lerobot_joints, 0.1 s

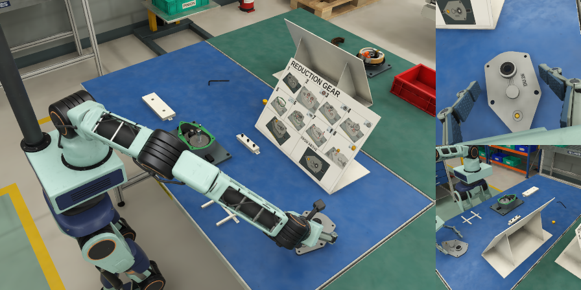R joints 78 75 30 60 21 49 76, 497 -503 32, 66 25 -71, 35 -94 0, 116. Torso joints 426. Base. Camera -168 -972 1057, 42 61 -67, 82 -58 -1
{"j1.pos": 78.4, "j2.pos": 75.0, "j3.pos": 30.4, "j4.pos": 59.8, "j5.pos": 20.5, "j6.pos": 49.4, "j7.pos": 76.0, "grip.pos": 84, "t1.pos": 426.2, "forward.pos": 0.0, "left.pos": 0.0, "turn_left.pos": 0.0}

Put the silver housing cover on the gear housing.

{"j1.pos": 78.2, "j2.pos": 76.2, "j3.pos": 30.2, "j4.pos": 59.2, "j5.pos": 20.6, "j6.pos": 49.0, "j7.pos": 75.3, "grip.pos": 84, "t1.pos": 426.3, "forward.pos": 0.0, "left.pos": 0.0, "turn_left.pos": 0.0}
